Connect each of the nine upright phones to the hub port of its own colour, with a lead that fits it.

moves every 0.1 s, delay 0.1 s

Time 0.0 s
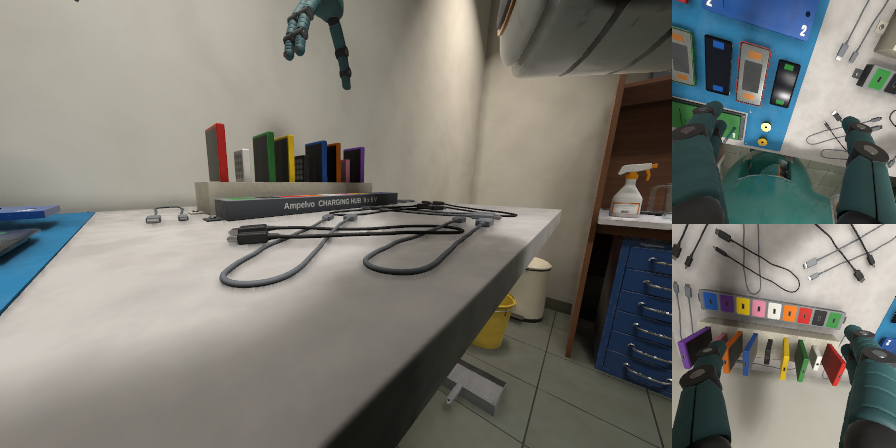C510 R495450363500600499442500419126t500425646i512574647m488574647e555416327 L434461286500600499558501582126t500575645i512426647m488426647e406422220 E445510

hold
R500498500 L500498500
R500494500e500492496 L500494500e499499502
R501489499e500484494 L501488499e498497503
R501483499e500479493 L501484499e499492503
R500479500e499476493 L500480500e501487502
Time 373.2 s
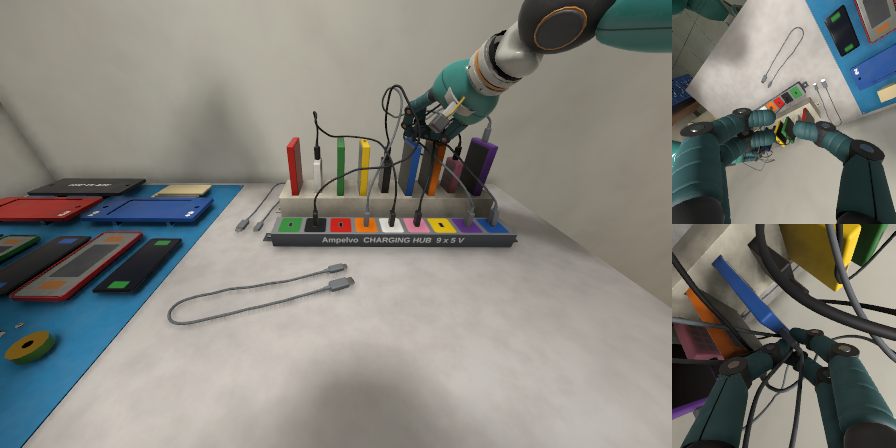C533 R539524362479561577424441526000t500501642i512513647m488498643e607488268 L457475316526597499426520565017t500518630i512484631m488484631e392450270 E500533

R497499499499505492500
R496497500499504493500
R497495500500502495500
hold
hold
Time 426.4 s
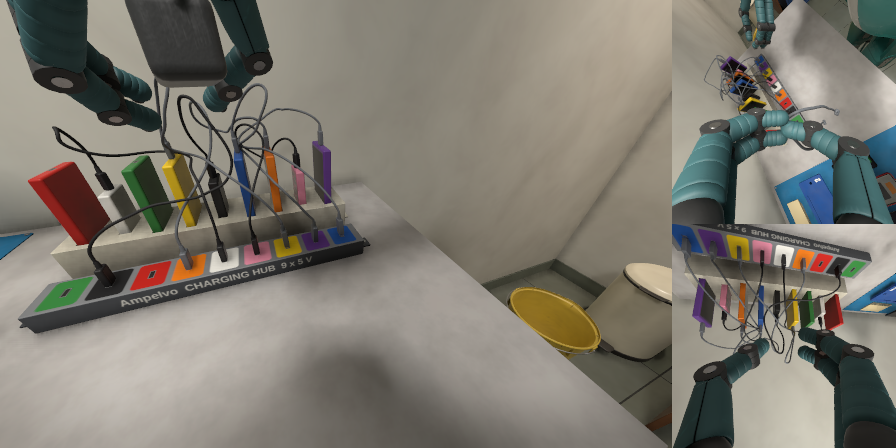C533 R470505297456564563418500443031t500475646i512524647m488523647e565460287 L407477276560577522477543413000t500506630i512496631m488497631e369433188 E500533

L512486514
L513487514500500499500
L513487514
L512487514
L510488513
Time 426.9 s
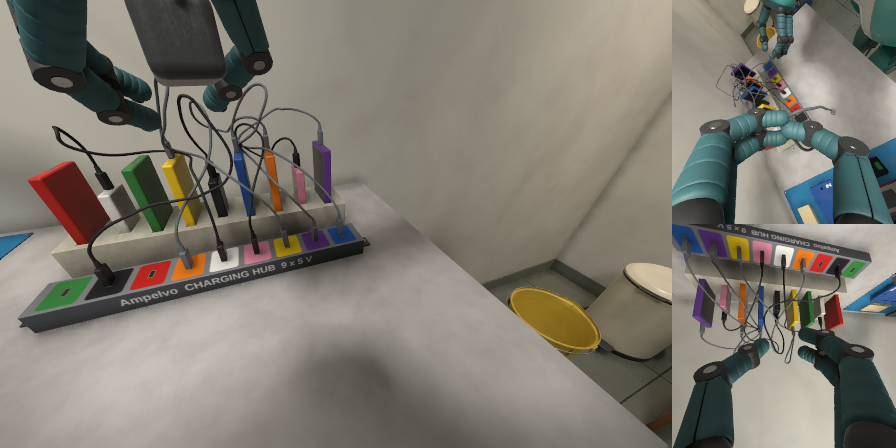C533 R470505297456564563418500443031t500475646i512524647m488523647e565460287 L414470283561577521477543412000t500506630i512496631m488497631e366435198 E500533

L508492509
L505495506
L503497503
hold
hold
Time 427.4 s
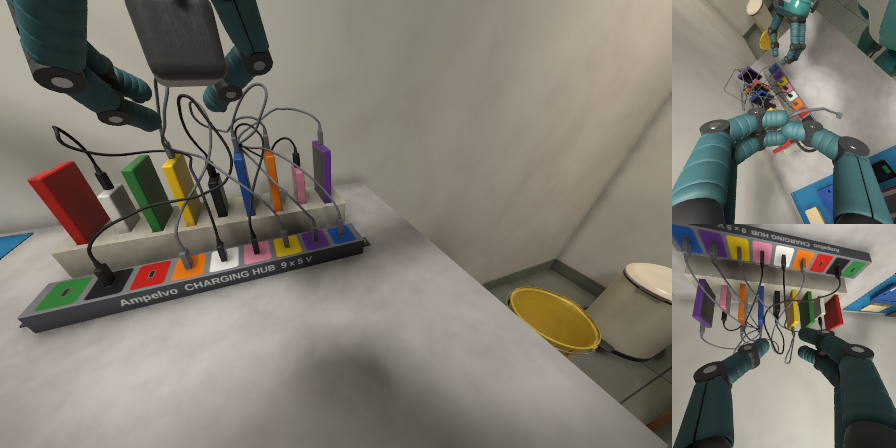C533 R470505297456564563418500443031t500475646i512524647m488523647e565460287 L418466288560577521477543413000t500506630i512496631m488497631e365437204 E500533

hold
hold
hold
L501500501 B500500501
L502500503500501500500 B499500503
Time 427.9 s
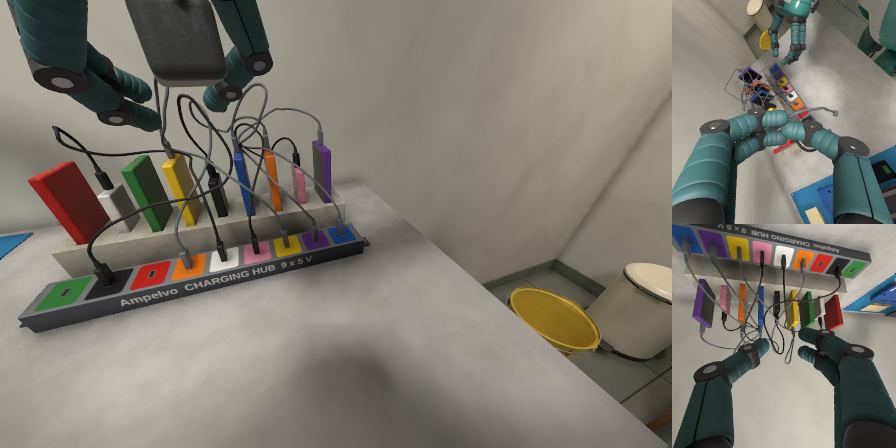C533 R470505297456564563418500443031t500475646i512524647m488523647e565460287 L418466288561577522477543413000t500506630i512496631m488497631e365437204 E500533

L503500505 B498500506
L505500507500502500500 B497500508
L506500509500502500500 B497499510
L507500511500502500500 B496499512
L509500513500503500500 B495499515
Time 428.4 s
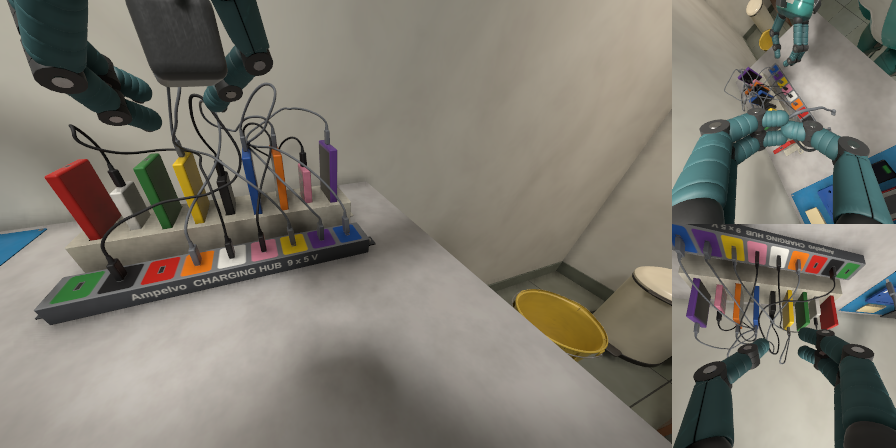C533 R470505297457564563418500443031t500475646i512524647m488523647e565460287 L420466291561577520475543413000t500506630i512496631m488497631e364439209 E500533

L510500515500503500500 B495499517
L511499515500503500500 B495499518
L513499517500504500500 B494499519
L514500518500505500500 B493499521
L515500518500504500500 B493499522
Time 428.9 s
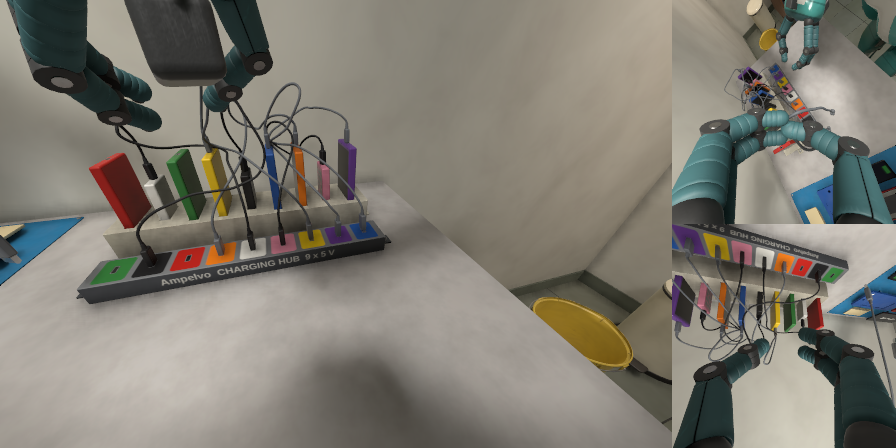C533 R470505297457564563418500443031t500475646i512524647m488523647e565460287 L426466299562577516469542415000t500506630i512496631m488497631e364443222 E500533

L515500518501504500500 B493499523
L516500519501505500500 B493499524
L517501519500505500500 B493499524
L518500519500504500500 B492499524
L517500518500504500500 B492499523
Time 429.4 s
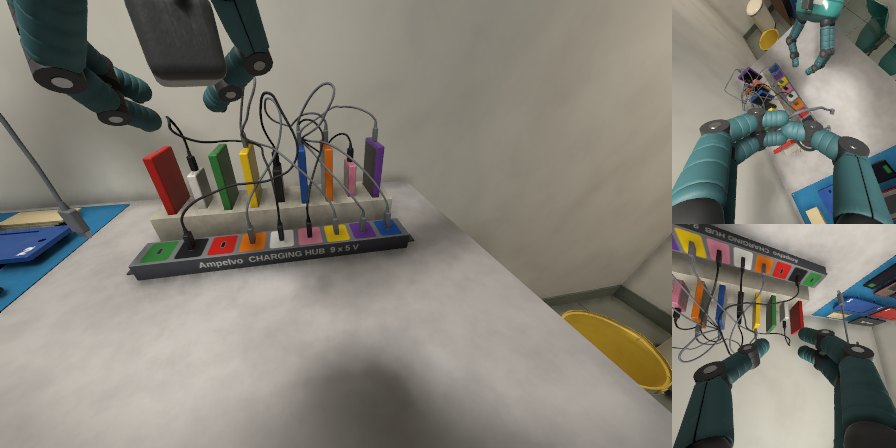C533 R470505297457564563418500443031t500475646i512524647m488523647e565460287 L434466308563577511462543418000t500506630i512496631m488497631e368447238 E500533

L517500517500504500500 B493499523
L517500517500505500500e514501524 B493499523
L517500517500505500500 B493499522
L516500515500504500500 B494499520
L515500512500503500500 B494499519
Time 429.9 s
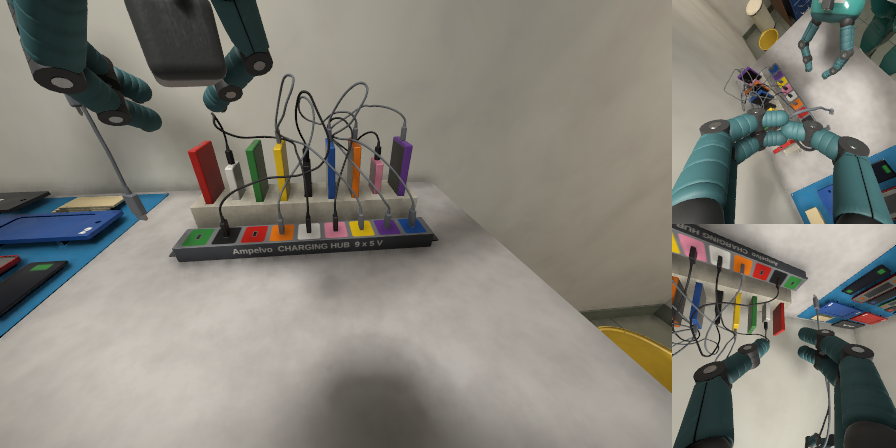C533 R470505297457564563418500443031t500475646i512524647m488523647e565460287 L443466318564577505455543422000t500506630i512496631m488497631e375449252 E500533

L514500512500503500500 B494499518
L513500511500503500500 B495499516
L511500509500503500500 B496500513
L509500508 B497500511
L507500507500501500500 B497500510
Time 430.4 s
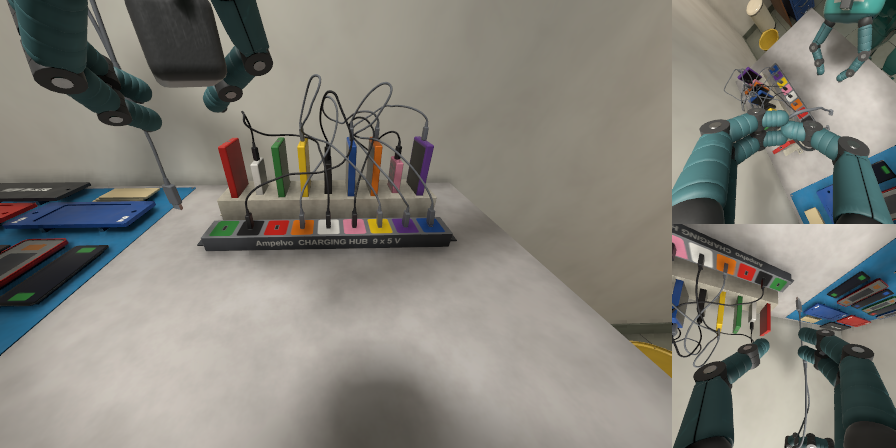C533 R470505297456564563418500443031t500475646i512524647m488523647e565460287 L451466324564577501450542424000t500506630i512496631m488497631e382450261 E500533

L506500505500501500500 B498499508
L504500502 B498499505
L502500501501501500500
hold
hold
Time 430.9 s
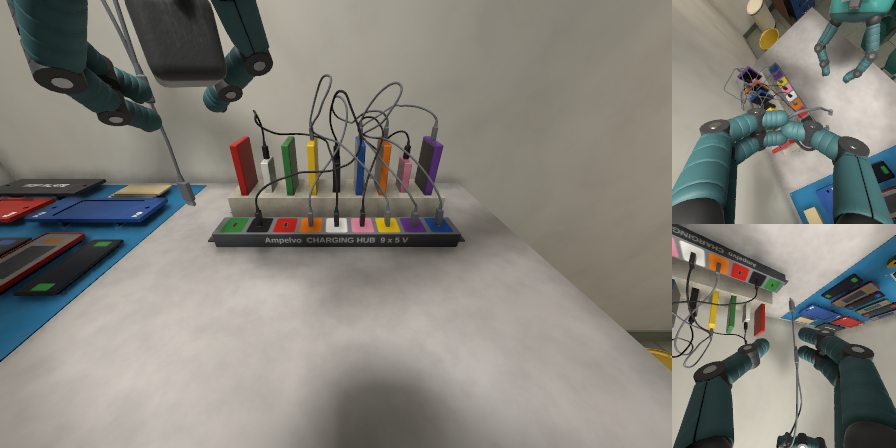C533 R470505297456564563418500443031t500475646i512524647m488523647e565460287 L453466326564577500449543426000t500506630i512496631m488497631e385450264 E500533

hold
hold
hold
R495505504501503500500
R489512509502507501500
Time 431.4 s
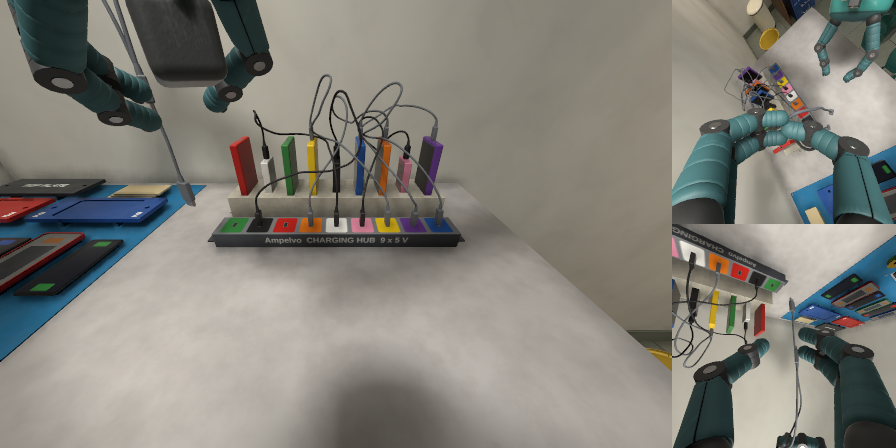C533 R470505297456564563418500443031t500475646i512524647m488523647e565460287 L453466326564577500448543426000t500506630i512496631m488497631e385450264 E500533

R480521516504513502500
R473527521507517503500
R469531523508519503500
R471530522508518504500
R477523517506514503500
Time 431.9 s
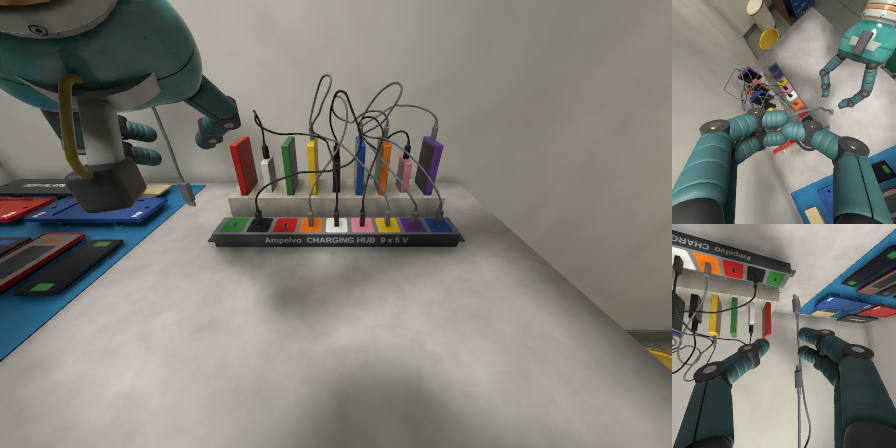C533 R459516306471557577407501464031t500475646i512524647m488523647e546471287 L453466326564577500448543426000t500506630i512496631m488497631e385450264 E500533

R485515512505509502500
R493508506503505501500
hold
hold
hold
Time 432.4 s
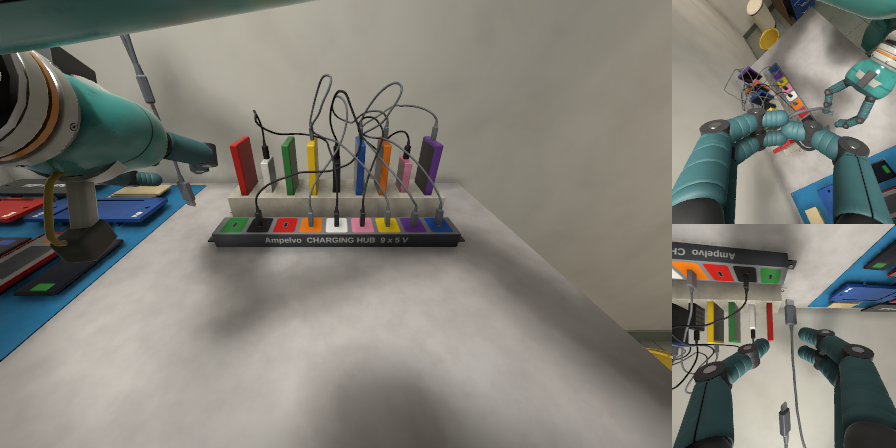C533 R452523312482550585402500480031t500475646i512524647m488523647e533478283 L453466326564577500448543426000t500506630i512496631m488497631e385450264 E500533

hold
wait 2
L500500500504505500500
L500500500509510500500
L500500500515517501500
L500500500520524501500
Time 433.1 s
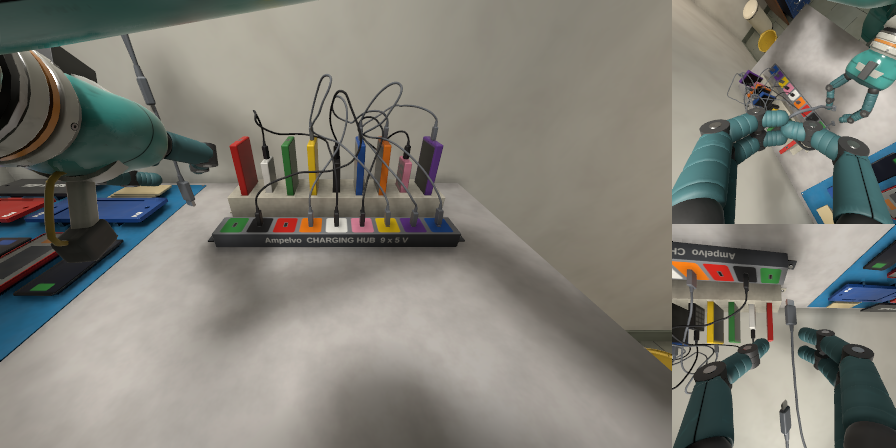C533 R452523312482550585402500479031t500475646i512524647m488523647e533478283 L453466326564577500441549436000t500506630i512496631m488497631e385451264 E500533

L500500500524529501500
L500500500525530501500
L500500500524529501500
L500500500523527500500e501503502
L500500500518521500500
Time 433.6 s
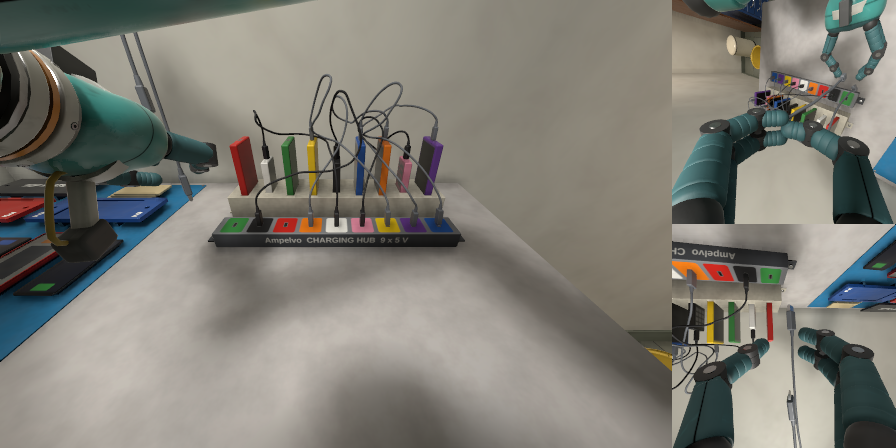C533 R452523312482550585402500479031t500475646i512524647m488523647e533478283 L453466326564577500423564498000t500506630i512496631m488497631e386454266 E500533

L500500500512514500500
L501500500506507500500
hold
L500500500
hold
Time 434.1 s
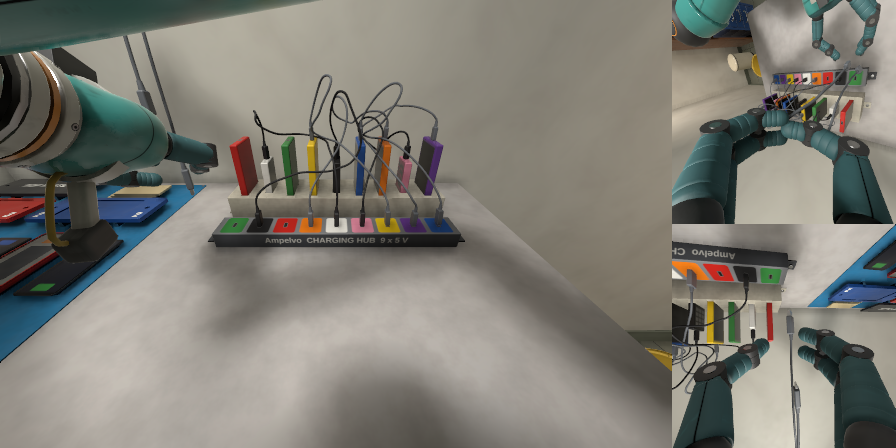C533 R452523312482550585402500479031t500475646i512524647m488523647e533478283 L453466326564577500425563521000t500506630i512496631m488497631e386455266 E500533

hold
hold
hold
hold
hold
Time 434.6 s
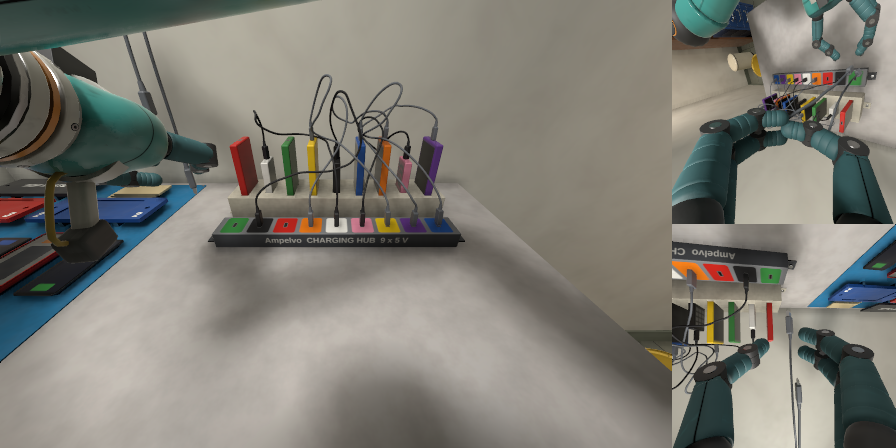C533 R452523312482550585402500479031t500475646i512524647m488523647e533478283 L453466326564577500425563521000t500506630i512496631m488497631e386455266 E500533

hold
hold
hold
hold
hold
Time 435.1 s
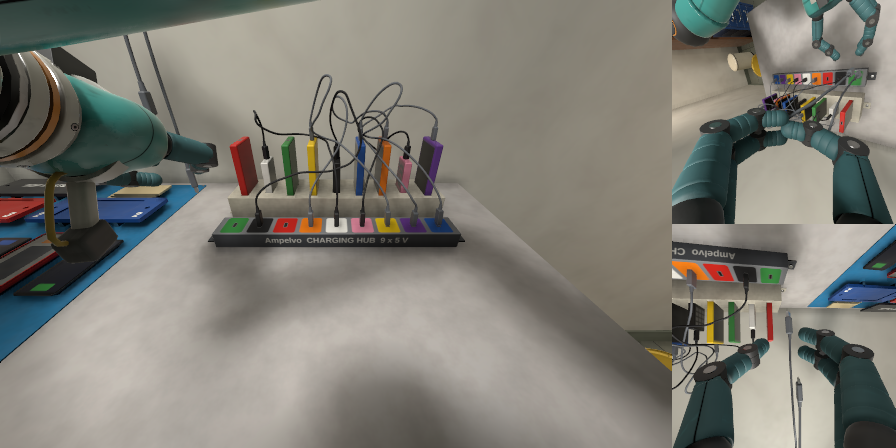C533 R452523312482550585402500479031t500475646i512524647m488523647e533478283 L453466326564577500425563521000t500506630i512496631m488497631e386455266 E500533

hold
hold
hold
hold
R499504507499496500500
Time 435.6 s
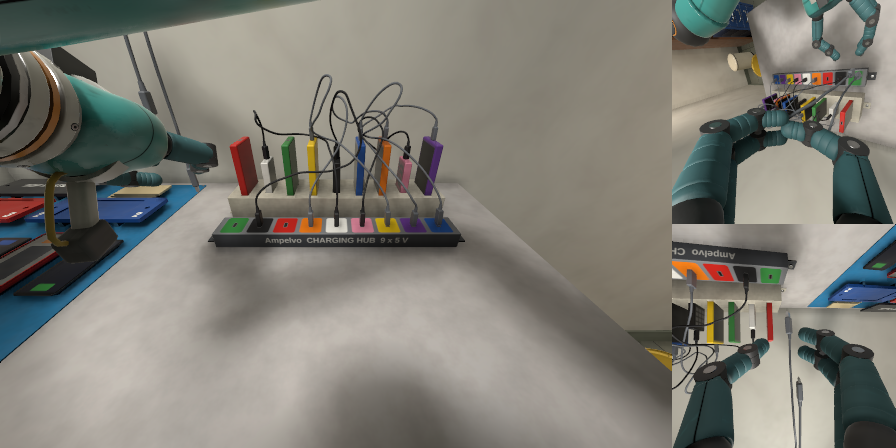C533 R452523312482550585402500479031t500475646i512524647m488523647e533478283 L453466326564577500425563521000t500506630i512496631m488497631e386455266 E500533

R498508515499491500500
R495512524499485499500
R492514529499481498500e522495506
R492511526499483499500e517495505
R493506519500488500500
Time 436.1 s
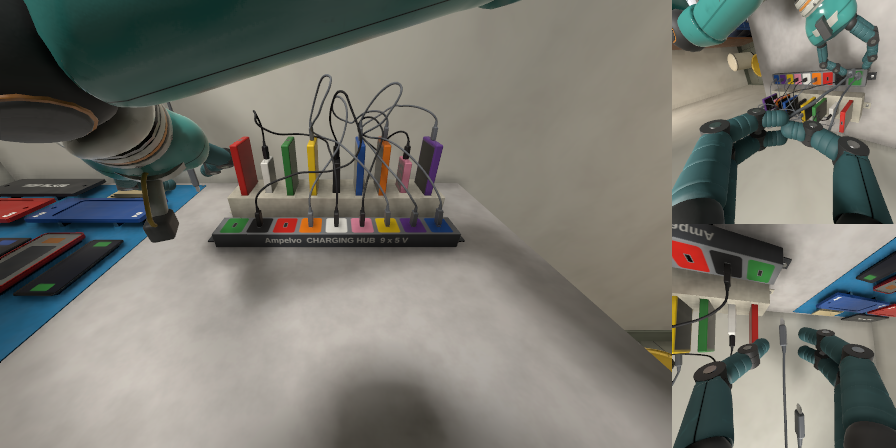C533 R449529322465552578409502458032t500475646i512524647m488523647e541477285 L453466326564577500425563521000t500506630i512496631m488497631e386455266 E500533

R495503509500493500500
hold
R500500500
hold
hold
hold
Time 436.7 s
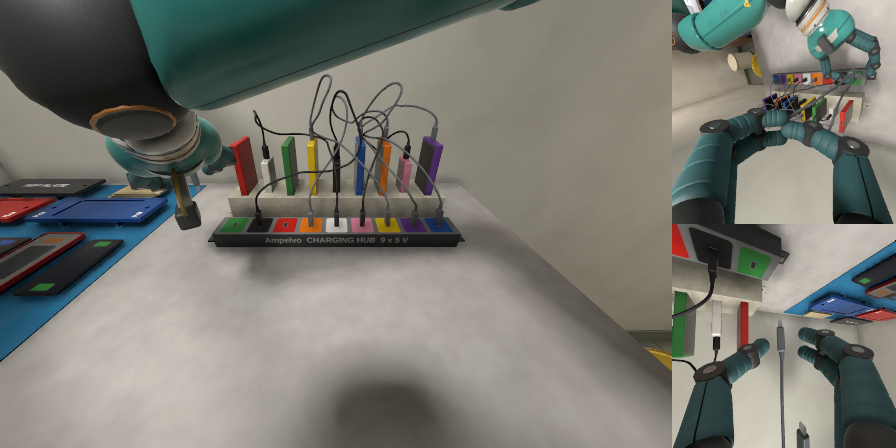C533 R448530326458552574413502450032t500475646i512524647m488523647e544476286 L453466326564577500425563521000t500506630i512496631m488497631e386455266 E500533

hold
R500501502t500506500i500495500m500495500
R500502503
Rt500506500i500495500m500495500
Rt500506500i500495500m500495500
R500500500t500505500i500495500m500495500
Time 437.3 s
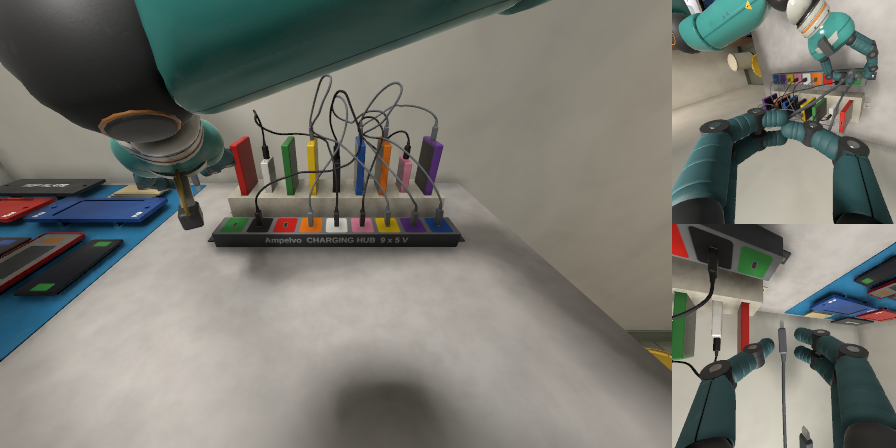C533 R448530326458552575413502450020t500481646i512519647m488518647e544477286 L453466326564577500425563521000t500506630i512496631m488497631e386455266 E500533

Rt500505500i500495500m500495500
Rt500505500i500495500m500495500
Rt500505500i500495500m500495500
Rt500505500i500494500m500494500
Rt500501500i500494500m500497500
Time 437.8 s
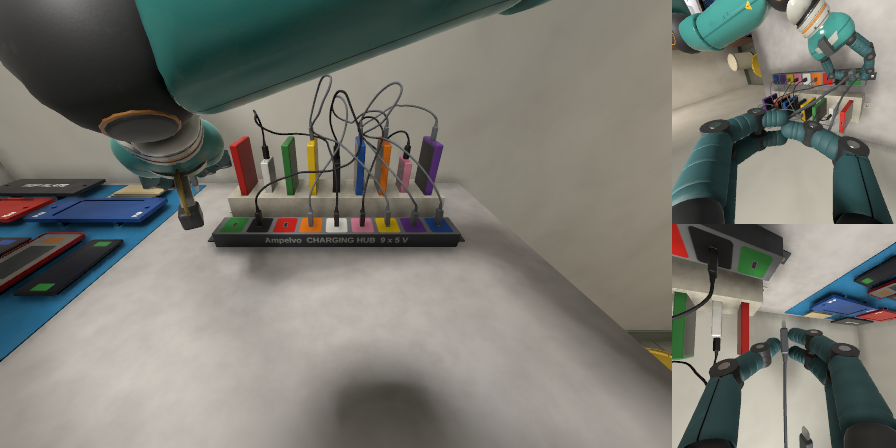C533 R448530326458552575413502450006t500488646i512512647m488512647e544477286 L453466326564577500425563521000t500506630i512496631m488497631e386455266 E500533

Rt500514493i500490495m500489495
Rt500527483i500480489m500479489
Rt500536474i500473483m500472483
Rt500534476
hold
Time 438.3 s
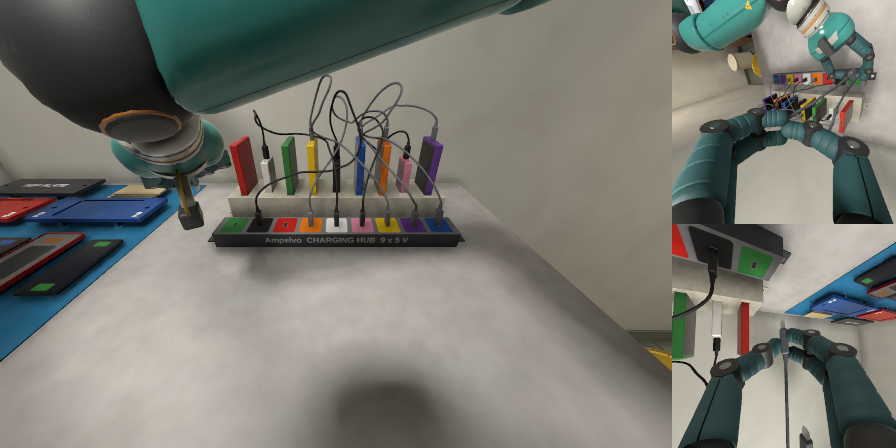C533 R448530326458552575413502450002t500491644i512510646m488510646e544477286 L453466326564577500425563521000t500506630i512496631m488497631e386455266 E500533

Rm500472484
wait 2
R503505502500505501500 L501502500496496501500
R506511504499511501500 L502506500491489503500
R508520507498517502500 L504511500484481504500
R510526510499521503500 L505513500479474505500
R510531511500522503500 L505516501477469505500
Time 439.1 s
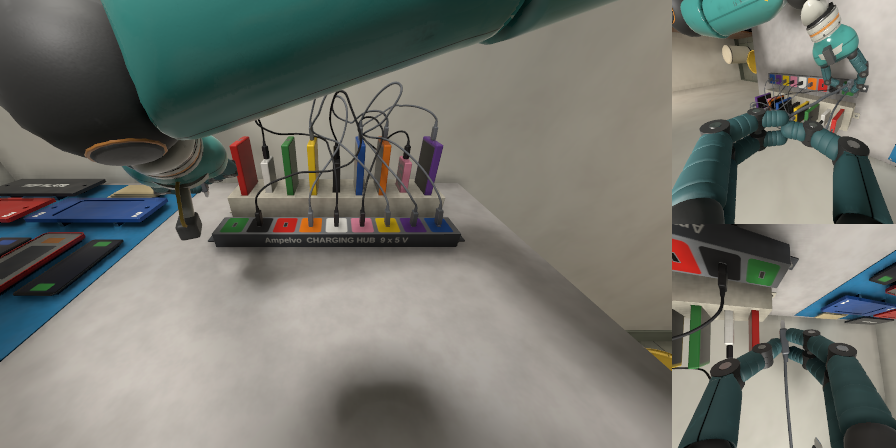C533 R450535328468552579407499463002t500491644i512510646m488510646e540481284 L454469326561579500421561501000t500506630i512496631m488497631e386455266 E500533

R509530511501519503500 L505517501476466506500e501493500
R505524508501512502500 L506517501476464506500e502492500
R503517505500506501500 L507517500477464506500e504493502
R501508503 L506515500479463506500
L506518501479463506500
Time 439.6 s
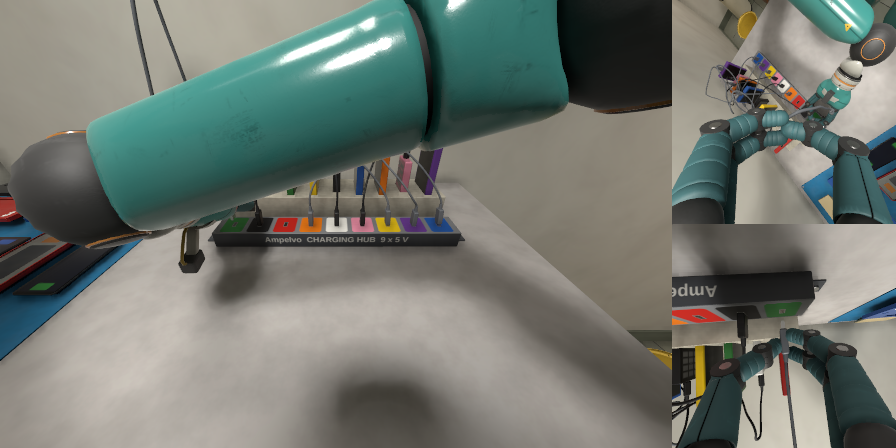C533 R454548333490551586401495491001t500491644i512510646m488510646e531493278 L457479326550586500441534427000t500506630i512496631m488497631e388451267 E500533

L506518501479462506500
L506518501480461506500
L505518501482461507500
L506518500483461506500e508493505
L507518500484460506500e508493504
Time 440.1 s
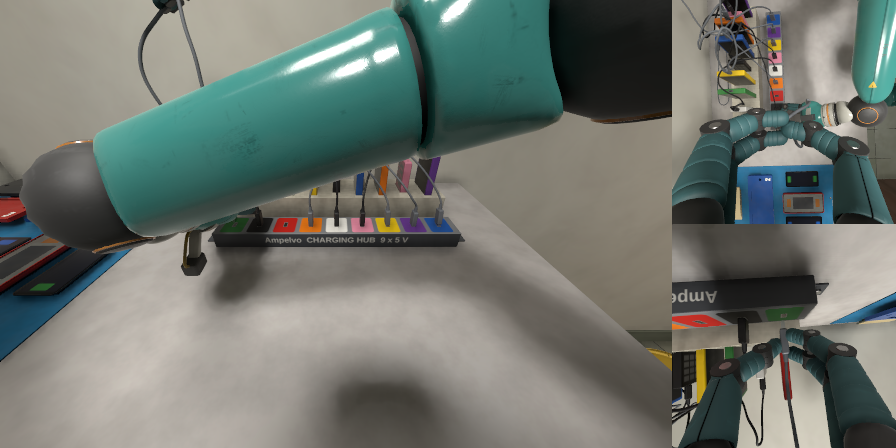C533 R454549333489551585401495490001t500491644i512510646m488510646e531493278 L460488326540592500497501400000t500506630i512496631m488497631e391450269 E500533

L506517500485460506500e509494505
L506517501486461506500e509496506
L505516501488464505500e509497506
L504512500492472504500
L503506500495482503500
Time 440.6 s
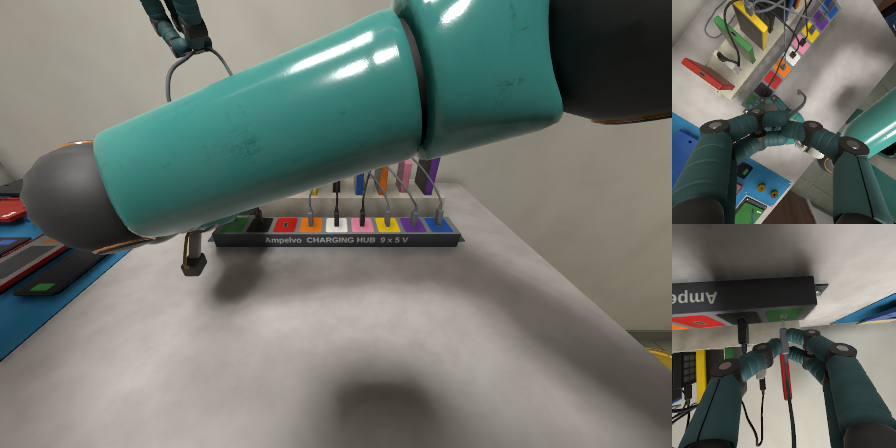C533 R454549333489551585401495490001t500491644i512510646m488510646e531493278 L462497327528596500564481425000t500506630i512496631m488497631e395447272 E500533

Rt500533478i500472484m500471483 L501505500497491502500
hold
hold
L500499500
hold
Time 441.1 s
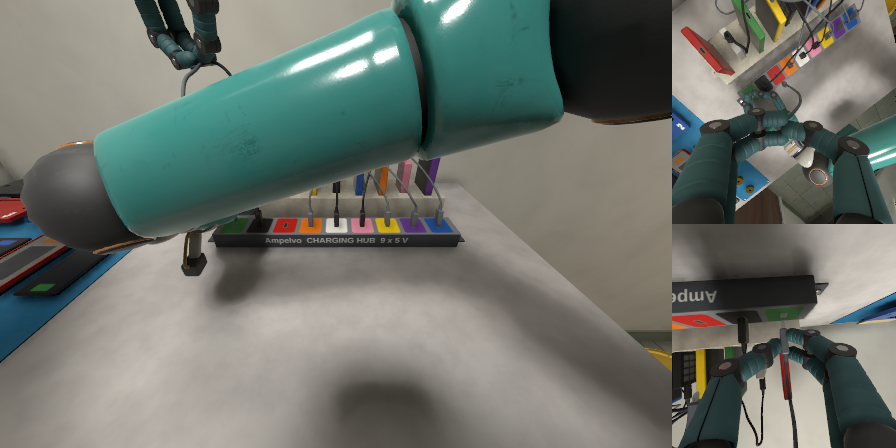C533 R454549333489551585401495490001t500491644i512510646m488510646e531493278 L463499327525597500576480438000t500506630i512496631m488497631e397447272 E500533

hold
hold
hold
hold
hold
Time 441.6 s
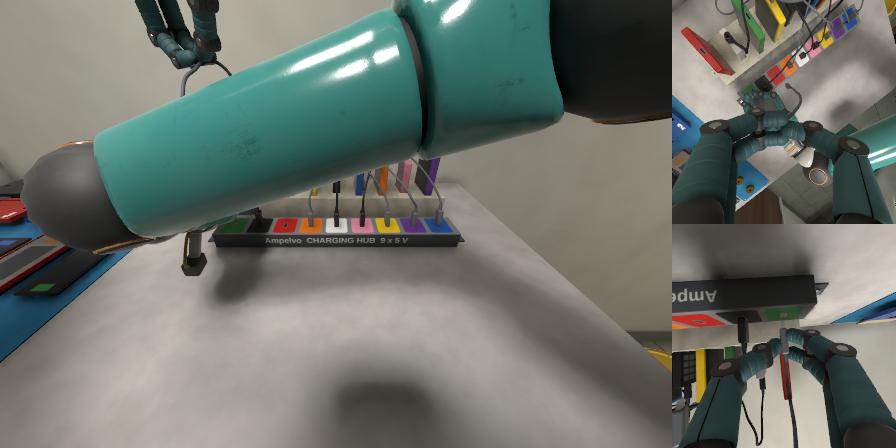C533 R454549333489551585401495490001t500491644i512510646m488510646e531493278 L463499327525597500576480438000t500506630i512496631m488497631e397447273 E500533

hold
hold
hold
hold
hold
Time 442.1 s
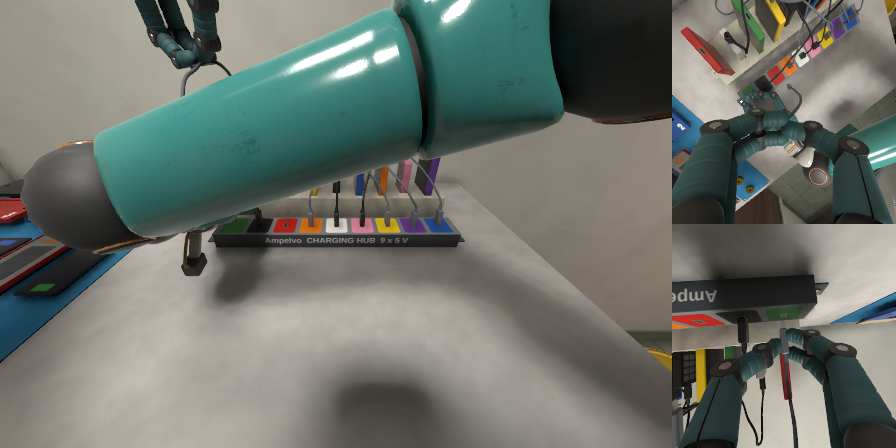C533 R454549334489551585401495490001t500491644i512510646m488510646e531493278 L463499327525597500576480438000t500506630i512496631m488497631e397447273 E500533

R499502500502499500500
R498504500503499500500
R498505499
R500505500
R501506500
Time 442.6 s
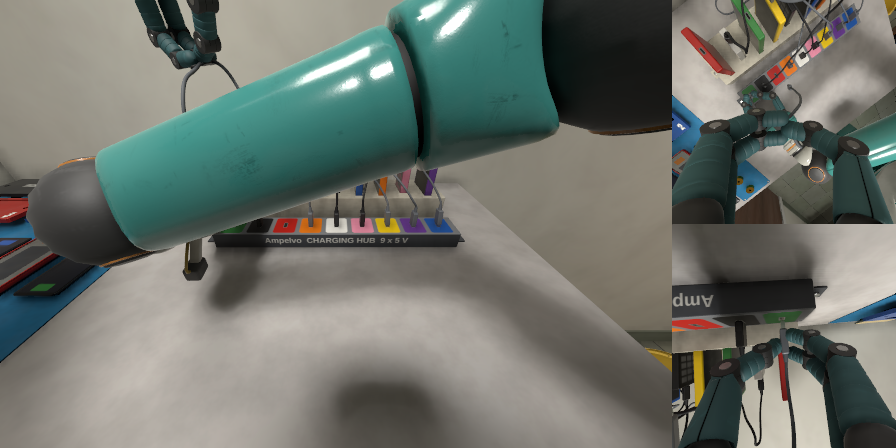C533 R453550333488549587401495489001t500491644i512510646m488510646e530494277 L463499327525597500576480438000t500506630i512496631m488497631e397447273 E500533

R501505500
R500505500
hold
hold
hold
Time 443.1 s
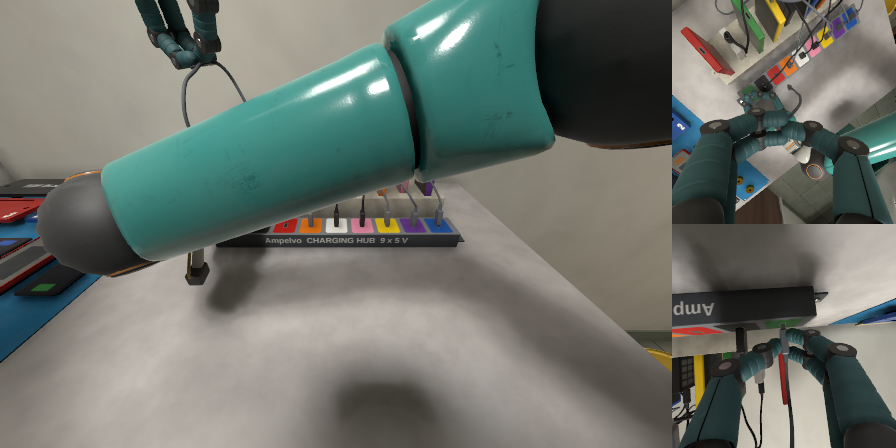C533 R454552333488548587401495489001t500491644i512510646m488510646e530495277 L463499327525597500576480438000t500506630i512496631m488497631e397447273 E500533

hold
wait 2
R500505501
R501509501
R501512500
R501513501
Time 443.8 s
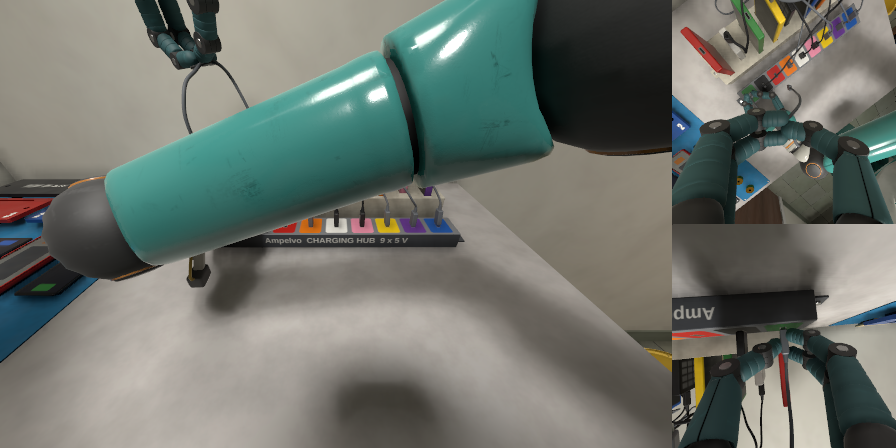C533 R454553334488548587401495489001t500491644i512510646m488510646e530496277 L463499327525597500576480438000t500506630i512496631m488497631e397447273 E500533

R501512501
R501511501t500534477i500473485m500472484
R501507501
R501502500e500496503
R500501500
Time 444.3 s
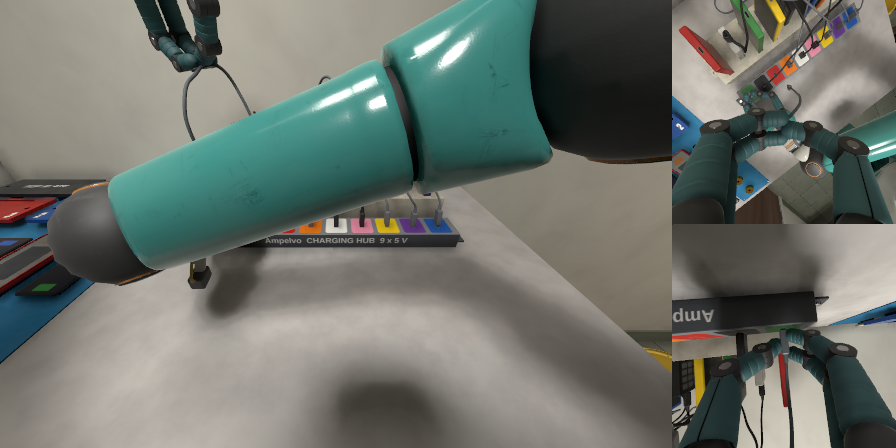C533 R454553334488548587401495489001t500491644i512510646m488510646e530497276 L463500327525597500576480438000t500506630i512496631m488497631e397447273 E500533

hold
hold
hold
hold
Rt500527484i500479489m500478489
Rt500510496i500492497m500492497
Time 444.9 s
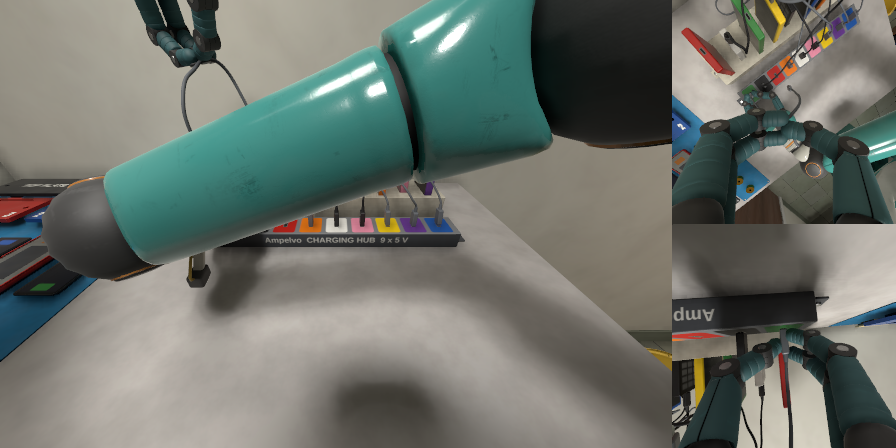C533 R454553333488548587401495489002t500491644i512510646m488510646e530495277 L463499327525597500576480438000t500506630i512496631m488497631e397447273 E500533

Rt500499500i500501500m500501500
Rt500498500i500502500m500502500
Rt500497500i500503500m500503500
Rt500497500i500504500m500503500
Rt500493500i500507500m500506499
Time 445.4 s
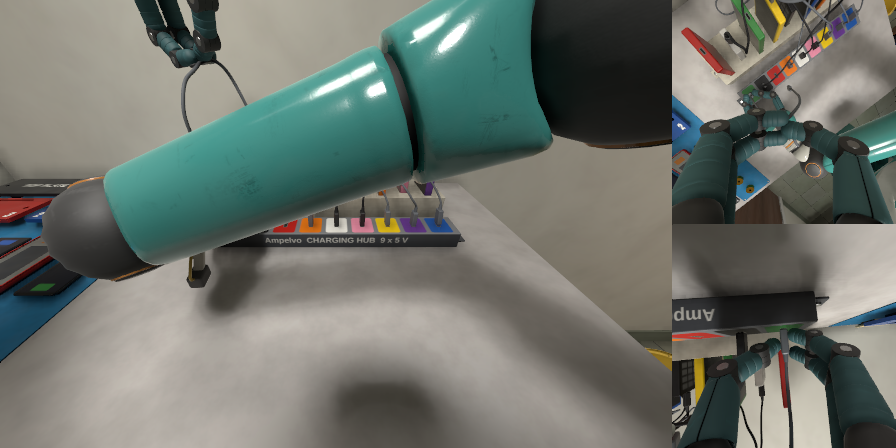C533 R454553333488548587401495489008t500488645i512512646m488513647e530495277 L463499327525597500576480438000t500506630i512496631m488497631e397447273 E500533

Ri500508500
R500501500i500508501m500503500
hold
Ri500505501
Ri500504502
R500500499
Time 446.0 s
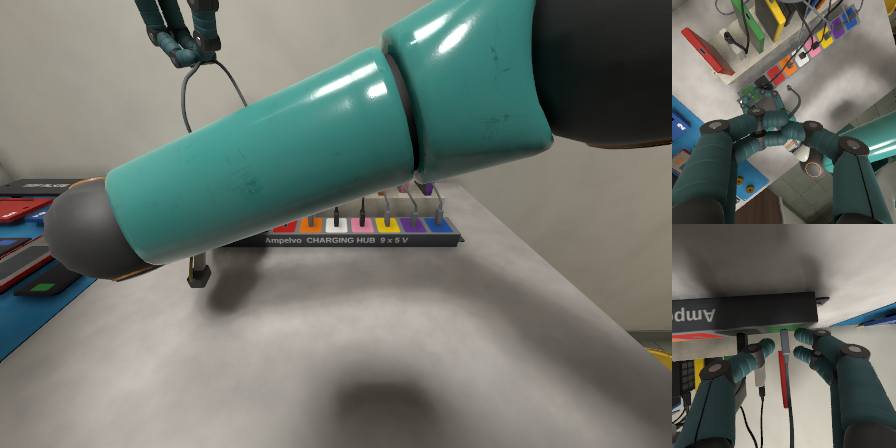C533 R454553333488549587401495489021t500481645i512520646m488518647e530495277 L463499327525597500576480438000t500506630i512496631m488497631e397447273 E500533

R501496493i500502502
R503490486
R508478476i500497500
R514470469499501501500i500496499
R522464468497504505500
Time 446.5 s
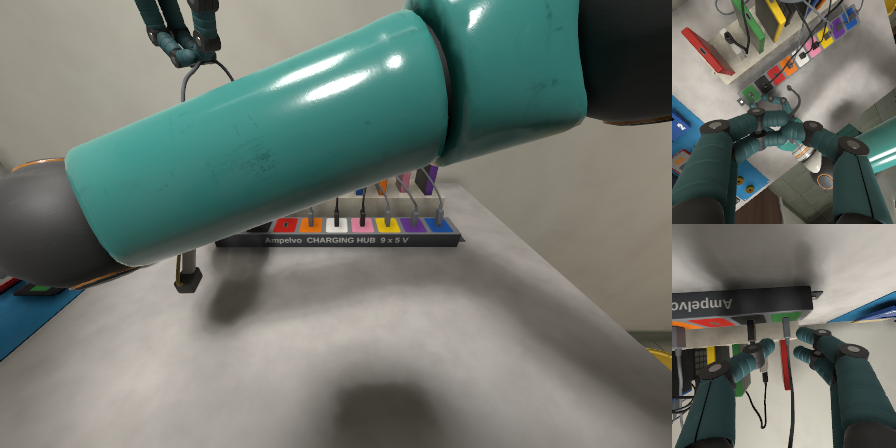C533 R456546325488549586401495489021t500481645i512521648m488518647e533493279 L463499327525597500576480438000t500506630i512496631m488497631e397447273 E500533

R530462473494507509500e530486513
R537460480492511513500e536487512
R540460486491513515500e538491509
R538460492490514516500e536493505
R533462498490514514500
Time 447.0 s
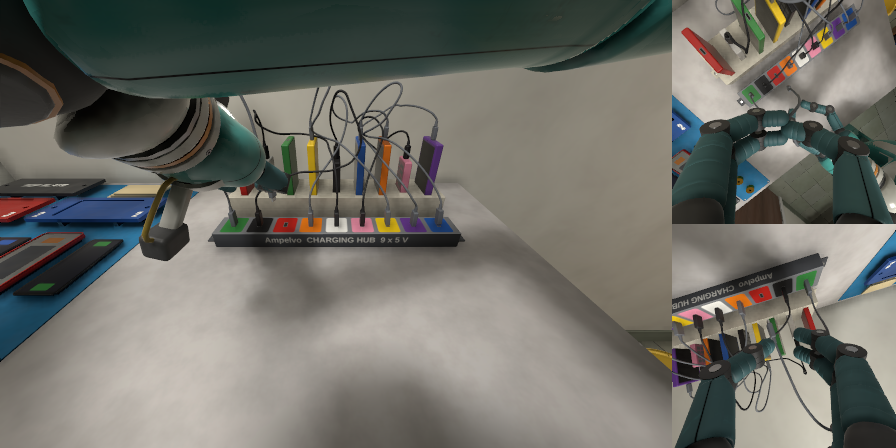C533 R474526313490558581404474507020t500481645i512519647m488518647e550487285 L463499327525597500576480438000t500506630i512496631m488497631e396447273 E500533

R523470503493511511500
R512480505495508507500
R505490504
hold
R500500500
